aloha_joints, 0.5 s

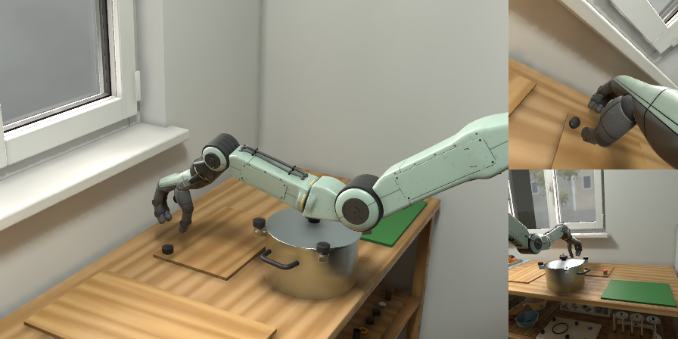R joints -20 46 58 -12 -63 17, 843 255 880, 10 1 -99, 99 7 10, 44, tips 20 24 148, 31 87 150, 8 88 150, -13 48 80. Torso joints 589. Base. Camera -448 1210 1662, 67 -64 -37, -68 -73 2
[-0.348, 0.800, 1.021, -0.210, -1.098, 0.298, 0.38, 0.020, 0.024, 0.148, 0.031, 0.087, 0.150, 0.008, 0.088, 0.150, -0.013, 0.048, 0.080, 0.589, 0.000, 0.000, 0.000]

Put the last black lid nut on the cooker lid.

[-0.349, 0.802, 1.032, -0.209, -1.112, 0.295, 0.38, 0.019, 0.024, 0.148, 0.031, 0.087, 0.150, 0.008, 0.088, 0.150, -0.013, 0.048, 0.080, 0.560, 0.000, 0.000, 0.000]
